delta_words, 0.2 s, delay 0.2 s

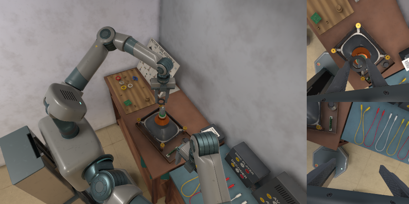R 161 766 268, 0 100 0, 63 0 -78, 128. L 62 847 734, -1 100 0, 100 1 6, 47. Base. Camera 1144, 1 76 65, 100 -2 0

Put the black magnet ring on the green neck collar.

R away 1 L right 13 down 24 near 24 ccw 1 tipright 1 close 8 B500500500
